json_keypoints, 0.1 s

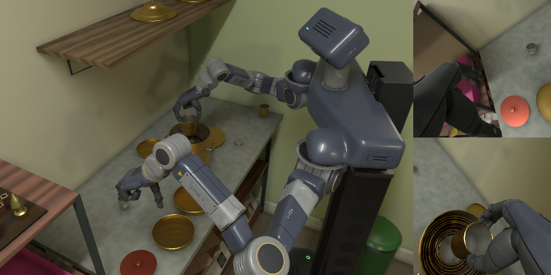R 495 -234 237, 0 -2 -100, 100 -3 0, 54, tips 16 13 124, 24 81 126, 6 82 125, -10 43 56, -22 42 51. L 539 265 289, 0 0 -100, -97 25 0, 87, tips 15 4 125, 24 -98 126, 6 -98 125, -10 -40 66, -21 -39 60. Base. Camera 279 904 970, 10 -81 -58, -99 -12 -1
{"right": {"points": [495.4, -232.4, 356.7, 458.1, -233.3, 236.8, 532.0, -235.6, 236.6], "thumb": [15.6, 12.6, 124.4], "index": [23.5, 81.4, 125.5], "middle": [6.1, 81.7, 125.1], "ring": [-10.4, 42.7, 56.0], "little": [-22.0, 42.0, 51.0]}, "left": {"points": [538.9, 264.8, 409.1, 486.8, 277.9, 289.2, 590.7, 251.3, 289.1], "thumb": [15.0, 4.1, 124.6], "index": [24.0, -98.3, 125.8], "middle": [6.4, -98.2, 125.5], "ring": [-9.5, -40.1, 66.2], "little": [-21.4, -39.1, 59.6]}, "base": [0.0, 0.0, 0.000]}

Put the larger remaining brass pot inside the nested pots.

{"right": {"points": [494.5, -233.4, 322.1, 464.7, -234.5, 202.2, 523.8, -236.4, 202.1], "thumb": [16.6, 40.5, 118.5], "index": [22.4, 68.4, 123.6], "middle": [6.3, 68.2, 122.1], "ring": [-10.2, 42.3, 56.2], "little": [-21.4, 41.3, 51.2]}, "left": {"points": [539.1, 264.8, 409.1, 486.8, 277.8, 289.1, 590.9, 251.2, 289.0], "thumb": [15.1, 5.0, 125.0], "index": [24.1, -98.3, 125.8], "middle": [6.3, -98.4, 125.5], "ring": [-9.6, -40.4, 65.6], "little": [-21.2, -39.2, 59.9]}, "base": [0.1, 0.1, 0.000]}
